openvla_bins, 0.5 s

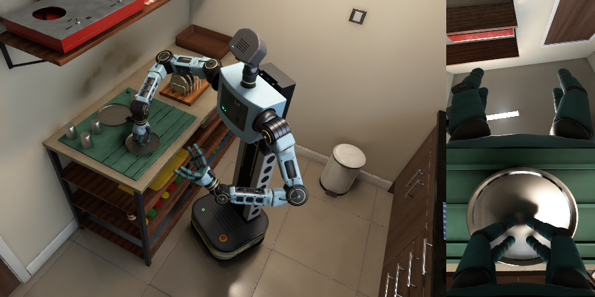R -417 -37 1726, -10 70 71, 46 -60 65, 14, tips 19 -15 131, 19 15 131, -19 17 131, -19 -18 131. L -145 41 1310, -64 -68 -35, -31 65 -70, 112, tips 19 66 131, 19 -66 131, -19 -66 131, -19 66 131. Base. Camera 2128, 10 -69 -72

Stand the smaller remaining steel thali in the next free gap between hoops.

128 128 128 128 128 128 0 128 136 124 128 116 122 128 115 122 128 140 122 128 128 128 128 128 128 255 128 128 128 128 128 128 128 128 128 128 128 128 128 128 128
